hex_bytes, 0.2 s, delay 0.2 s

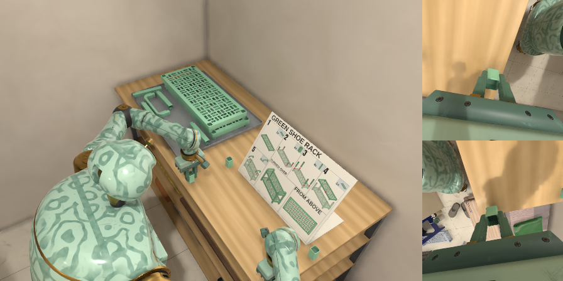R 182 985 433, 0 100 0, 84 0 54, 24. L -91 994 857, -1 100 0, -84 -1 -54, 24. Base. Camera 1825, -1 68 73, 100 1 0

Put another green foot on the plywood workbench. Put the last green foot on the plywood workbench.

7FE803810800800800FFB806800810800800800FF8800800800
